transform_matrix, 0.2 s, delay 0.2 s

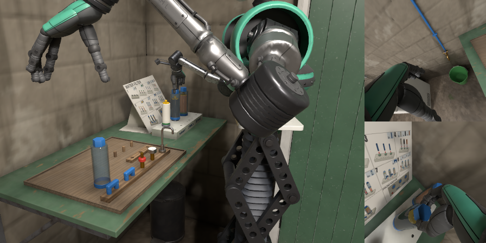R 337 -668 222, 2 -1 -100, -6 -100 0, 32, tips 15 23 124, 24 69 126, 6 71 125, -10 41 58, -21 41 52. L 419 425 462, 0 0 -100, -100 0 0, 96, tips 15 12 123, 21 -106 124, 4 -106 125, -13 -107 122, -28 -104 102. Base. Camera 173 944 542, 7 -95 -30, -100 -8 1
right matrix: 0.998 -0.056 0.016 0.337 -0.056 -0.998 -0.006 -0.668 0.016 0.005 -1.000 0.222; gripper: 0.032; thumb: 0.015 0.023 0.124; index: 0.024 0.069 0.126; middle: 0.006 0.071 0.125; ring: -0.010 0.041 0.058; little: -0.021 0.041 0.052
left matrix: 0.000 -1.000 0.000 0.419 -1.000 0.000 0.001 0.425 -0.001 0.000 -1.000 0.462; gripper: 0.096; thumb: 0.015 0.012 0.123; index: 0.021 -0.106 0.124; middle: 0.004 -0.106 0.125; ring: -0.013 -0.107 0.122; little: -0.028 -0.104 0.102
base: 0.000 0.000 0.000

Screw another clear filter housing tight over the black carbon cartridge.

right matrix: 0.993 -0.117 0.003 0.336 -0.117 -0.993 -0.005 -0.668 0.004 0.005 -1.000 0.223; gripper: 0.036; thumb: 0.016 0.020 0.124; index: 0.024 0.072 0.125; middle: 0.006 0.074 0.125; ring: -0.009 0.040 0.059; little: -0.021 0.039 0.053
left matrix: 0.000 -1.000 0.000 0.418 -1.000 0.000 0.000 0.426 0.000 0.000 -1.000 0.462
